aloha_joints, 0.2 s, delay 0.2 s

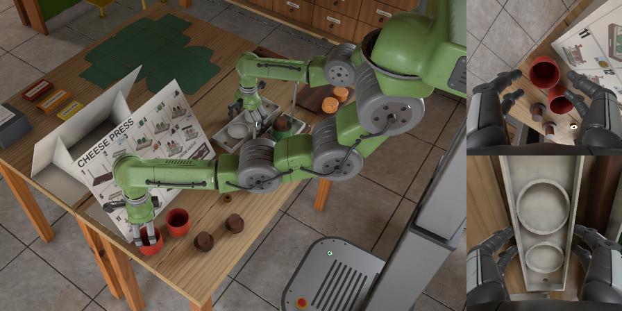R joints -8 22 16 39 28 -94 -136, 565 -132 19, -1 -1 -100, -99 13 1, 91, tips 19 -54 147, 18 54 146, -18 54 146, -18 -54 146. L joints 27 23 30 34 148 104 -108, 548 439 98, 0 0 -100, 67 -75 0, 71, tips 19 43 147, 18 -44 147, -18 -44 146, -18 44 147. Torso joints 829. Base. Camera -14 878 1203, 35 -55 -76, -84 -54 0
[0.478, 0.402, 0.517, 0.587, 2.575, 1.815, -1.891, 0.56, 0.019, 0.043, 0.147, 0.018, -0.044, 0.147, -0.018, -0.044, 0.146, -0.018, 0.044, 0.147, -0.137, 0.390, 0.285, 0.686, 0.485, -1.633, -2.380, 0.72, 0.019, -0.054, 0.147, 0.018, 0.054, 0.146, -0.018, 0.054, 0.146, -0.018, -0.054, 0.146, 0.829, 0.000, 0.000, 0.000]

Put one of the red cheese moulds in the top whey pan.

[0.478, 0.403, 0.516, 0.586, 2.575, 1.815, -1.890, 0.56, 0.019, 0.044, 0.147, 0.018, -0.044, 0.147, -0.018, -0.044, 0.146, -0.018, 0.044, 0.147, -0.136, 0.397, 0.272, 0.680, 0.475, -1.610, -2.390, 0.59, 0.019, -0.046, 0.147, 0.018, 0.038, 0.147, -0.018, 0.039, 0.147, -0.018, -0.038, 0.147, 0.829, 0.000, 0.000, 0.000]
